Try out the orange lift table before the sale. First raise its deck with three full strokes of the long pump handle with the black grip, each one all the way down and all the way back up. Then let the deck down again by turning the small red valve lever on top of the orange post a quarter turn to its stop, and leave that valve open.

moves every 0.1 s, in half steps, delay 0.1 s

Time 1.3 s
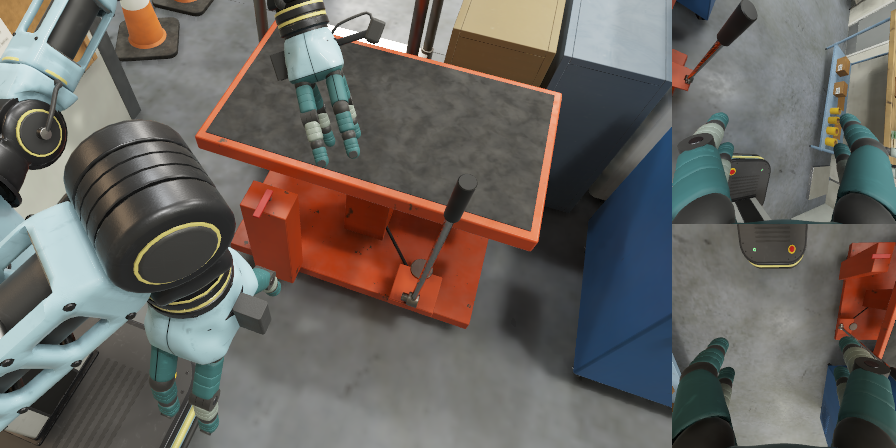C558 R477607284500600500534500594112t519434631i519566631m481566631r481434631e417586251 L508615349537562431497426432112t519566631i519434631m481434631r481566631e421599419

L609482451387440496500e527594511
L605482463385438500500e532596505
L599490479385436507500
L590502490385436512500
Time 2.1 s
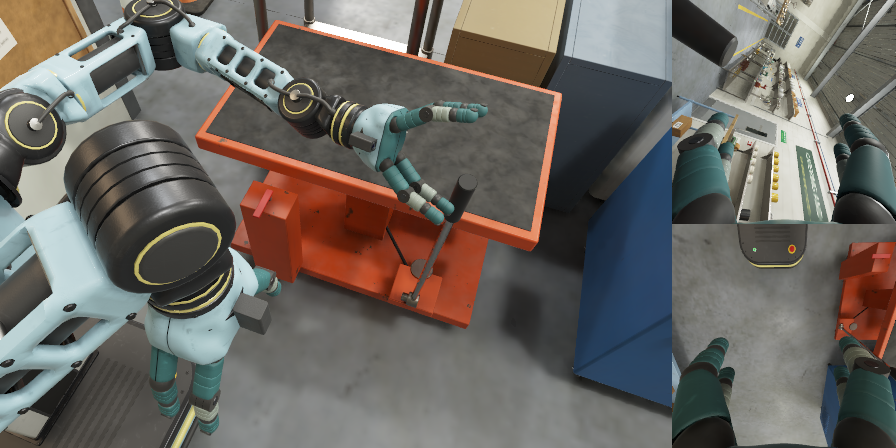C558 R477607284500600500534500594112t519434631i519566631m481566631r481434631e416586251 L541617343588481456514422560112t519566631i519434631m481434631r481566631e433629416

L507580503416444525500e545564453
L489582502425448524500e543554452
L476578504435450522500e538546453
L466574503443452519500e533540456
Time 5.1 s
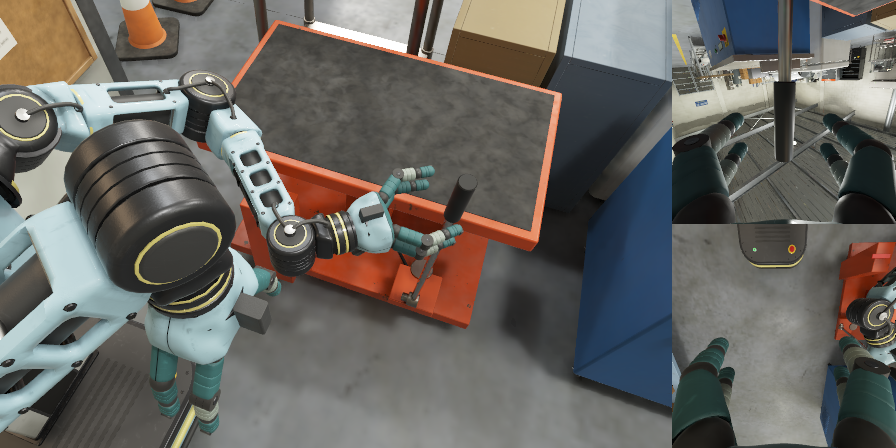C558 R477607284500600500534500594112t519434631i519566631m481566631r481434631e416586251 L543648350595500532469489594075t519545631i519453631m481453631r481546631e448646396

L550496517t500499500i500506500m500506500r500494500
L543496514t500492499i500513499m500513499r500488499
L538496513t500496500i500504500m500504500r500496500
L528498510t500496500i500505500m500505500r500495500
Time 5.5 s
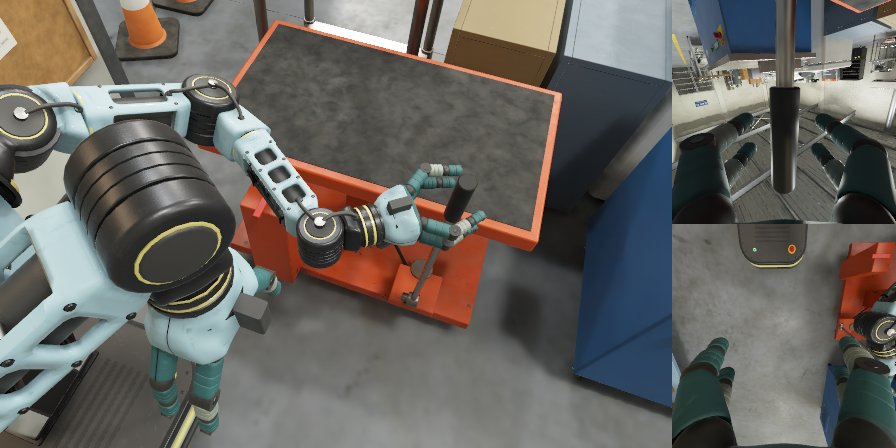C558 R477607284500600500534500594112t519434631i519566631m481566631r481434631e416586251 L552648353595500532469489594056t519537631i519464631m481464631r481536631e450646393

L523496509t500485498i500522496m500522496r500478496
L516498506t500499500i500501500m500501500r500499500
L513496506t500502500i500497500m500497500r500503500
L507498503
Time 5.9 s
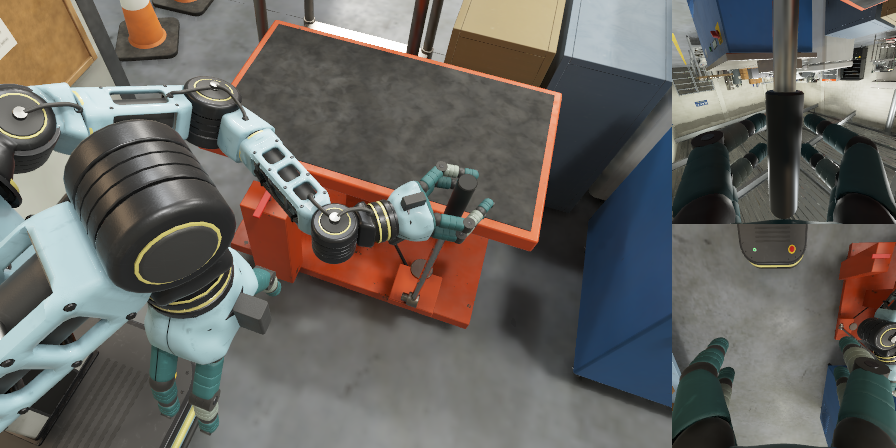C558 R477607284500600500534500594112t519434631i519566631m481566631r481434631e416586251 L556648354595500531469489594045t519532631i519471631m481471631r481529631e451646392

hold
L499498498i500497500m500497500
Lt500495500i500505500m500505500r500495500
Li500505500m500505500r500495500
Lt500495500r500495500
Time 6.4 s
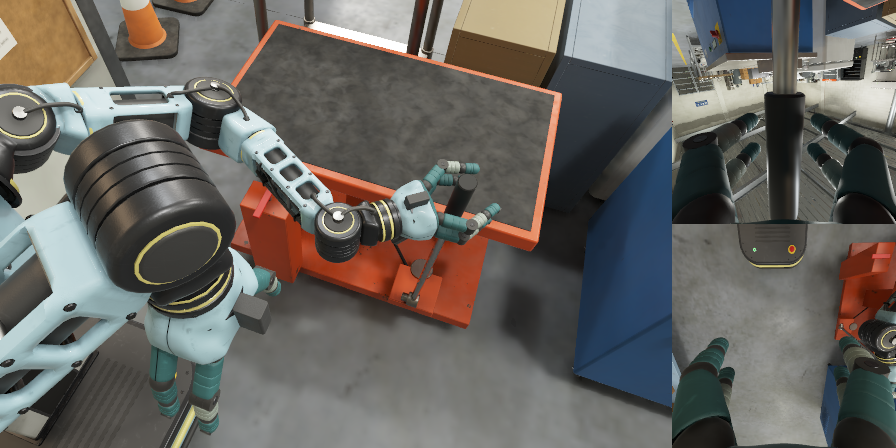C558 R477607284500600500534500594112t519434631i519566631m481566631r481434631e416586251 L556648354595500531469489594053t519535631i519466631m481466631r481534631e451646392

Lt500495500i500505500m500505500r500495500
Lt500499500i500501500m500501500r500499500
Lt500492498i500513497m500513497r500487497
Lt500497500i500503500m500503500r500497500
Lt500491498i500513497m500513497r500487497
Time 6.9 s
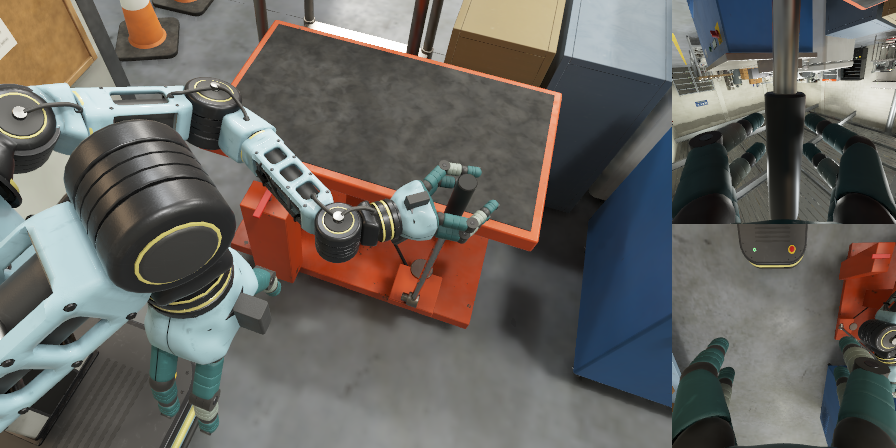C558 R477607284500600500534500594112t519434631i519566631m481566631r481434631e416586251 L556648354595500531469489594035t519526630i519475630m481475630r481525630e451646392

Lt500498501i500502501m500502501r500498501
Lt500497501i500503501m500503501r500497501
Lt500498502i500501502m500501502r500499502
Lt500496501i500503501m500503501r500497501
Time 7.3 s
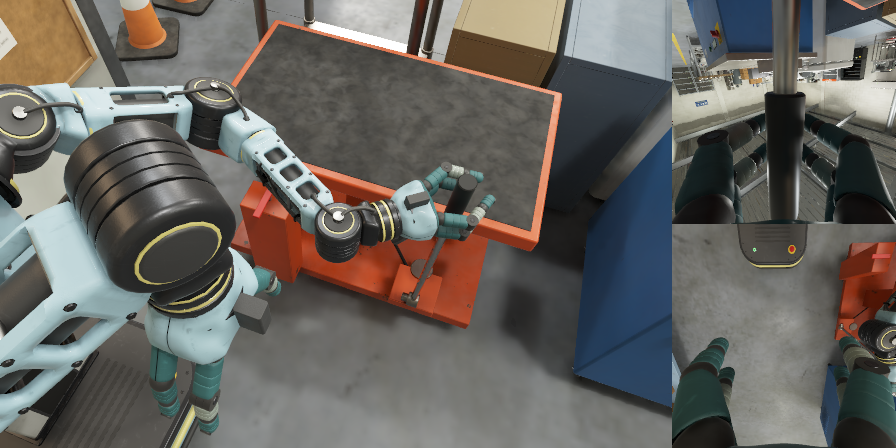C558 R477607284500600500534500594112t519434631i519566631m481566631r481434631e416586251 L556648354595500531469489594026t519522631i519480630m481480630r481520630e451646392

Lt500495500i500504500m500504500r500496500
Lt500494500i500505500m500505500r500495500
Lt500494500i500505500m500505500r500495500
Lt500494500i500505500m500505500r500495500
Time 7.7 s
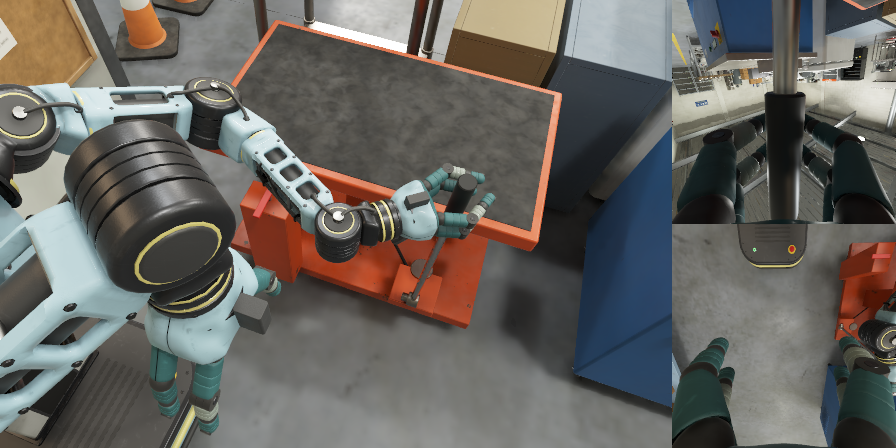C558 R477607284500600500534500594112t519434631i519566631m481566631r481434631e416586251 L556648354595500531469489594016t519516631i519484631m481484631r481516631e451646392

Lt500494500i500505500m500505500r500495500
Lt500494500i500505500m500505500r500495500
Lt500494500i500505500m500505500r500495500
Lt500495500i500505500m500505500r500495500
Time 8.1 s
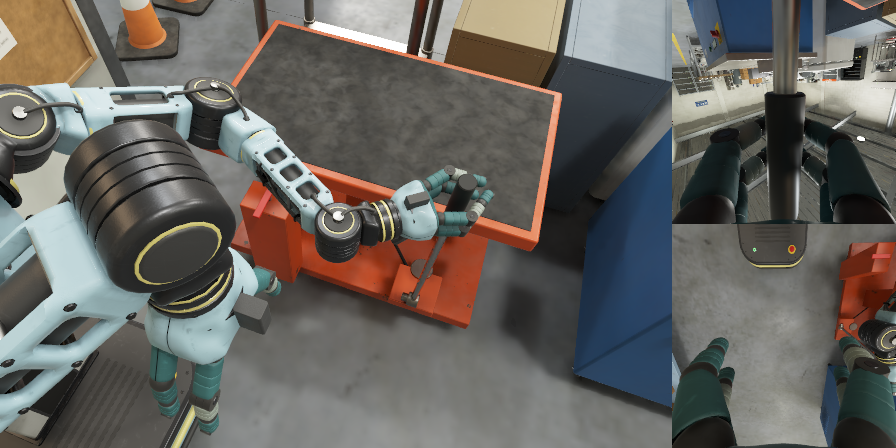C558 R477607284500600500534500594112t519434631i519566631m481566631r481434631e416586251 L556648354595500531469489594003t519509631i519490631m481490631r481510631e451646392

Li500505500m500505500r500495500
Lt500494497i500508497m500507497r500492497
Lt500484491i500523487m500522487r500478487
Lt500488494i500516492m500515492r500485492
Lt500496499i500506498m500505498r500495498
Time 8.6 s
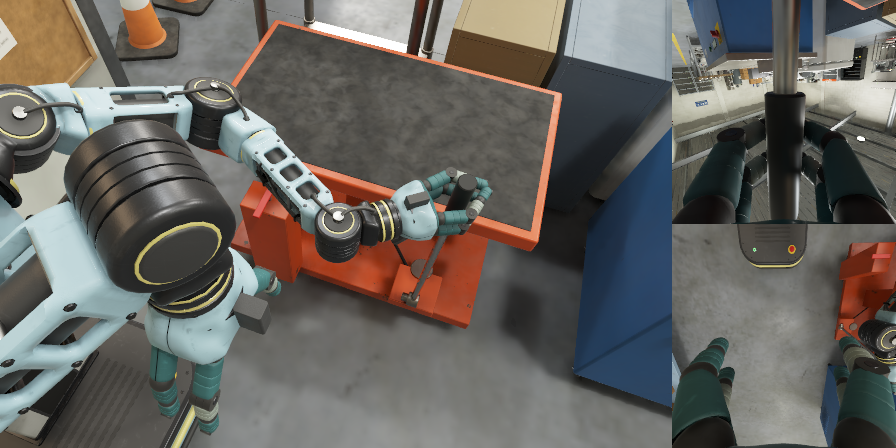C558 R477607284500600500534500594112t519434631i519566631m481566631r481434631e416586251 L556648354595500531469489594000t519505631i519493631m481494631r481506631e451646392

Lt500498499i500504498m500503499r500497499
L497498495i500504498
L488502475505500497500m500503498r500497498
L478506445511500495500
L467514411517500493500i500504498e518520452
L458522386522500493500t500485492i500519489m500518489r500481489e521526435
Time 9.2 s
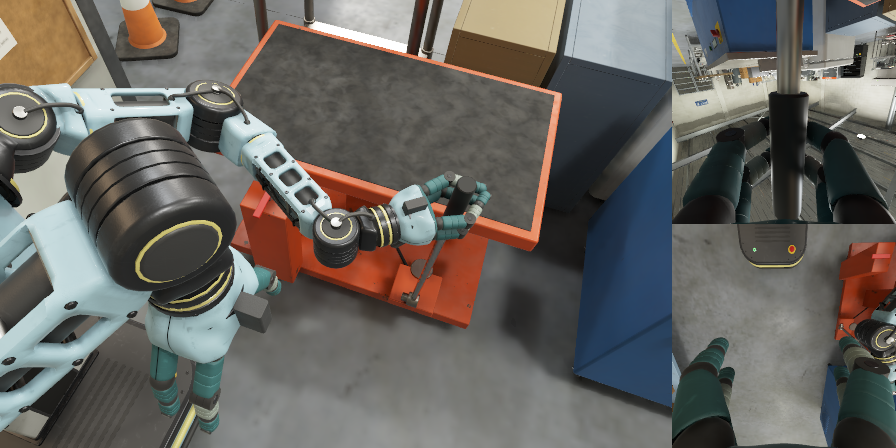C558 R477607285500600500534500594112t519434631i519566631m481566631r481434631e417586251 L555648350595497531469486594000t519506631i519493631m481494630r481507631e452647388

L451530374525500491500t500475484i500532476m500532477r500468477e520530422
R496500498 L449536370527500489500t500471479i500538468m500538469r500462468
L450544372527500489500t500471480i500537469m500537470r500463469
L450548372527500489500t500472481
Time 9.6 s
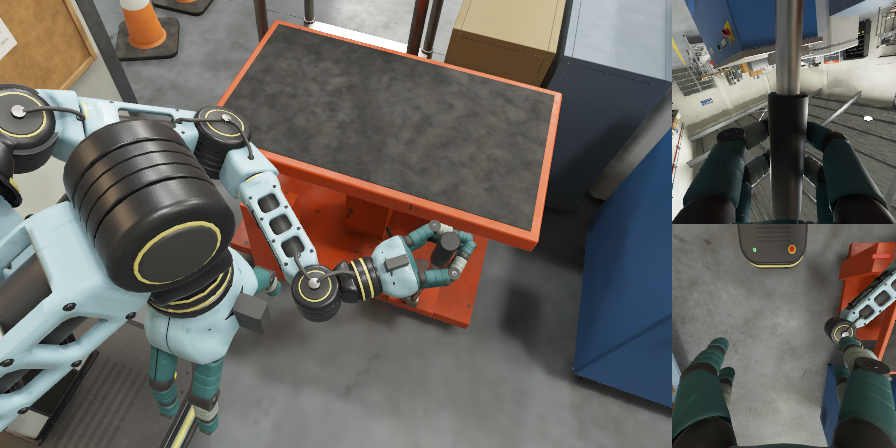C558 R477607284500600500534500594112t519434631i519566631m481566631r481434631e417585251 L547653329595488530468474591000t518505630i519495629m481496629r481505630e455653375

L451554374525500491500i500537470
L453558380526500492500
L458556394522500493500t500471481
L465548412520500494500
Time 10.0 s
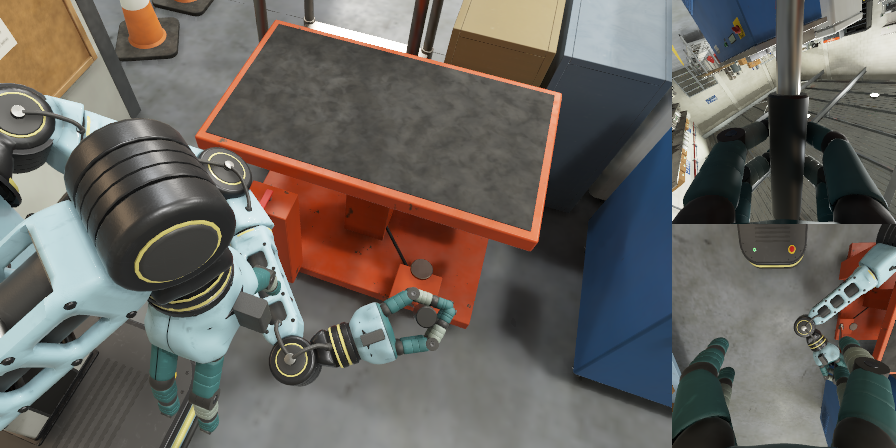C558 R477607285500600500534500594112t519434631i519566631m481566631r481434631e417585251 L540662309593478528465462586000t518505630i519496629m481496629r481505630e454658358

L473536438514500496500
L482522462
L488512479
R496498498
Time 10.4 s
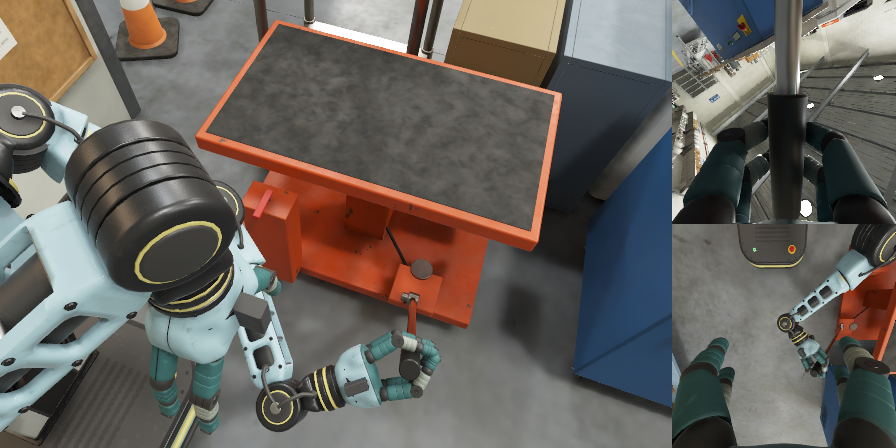C558 R477607285500600500534500594112t519434631i519566631m481566631r481434631e417585251 L536667299593473526464456582000t518505631i519496629m481496629r481505630e452660350

L492506488500502500500
hold
L493504490
Lt500470479
